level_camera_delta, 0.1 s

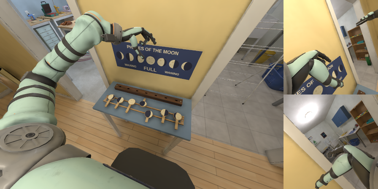R 364 39 270, -28 5 96, 96 3 28, 81, tips 13 -10 103, 18 89 104, 3 90 105. L 21 180 386, 64 77 -9, -64 46 -61, 43, tips 13 -1 105, 13 -77 105, 5 -37 62. Base. Head 20 46. Camera 1419, -2 77 64, 100 3 0

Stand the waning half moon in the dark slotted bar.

R500500500 L525549487520518513502t500502500i500499500m500500500 B500500500
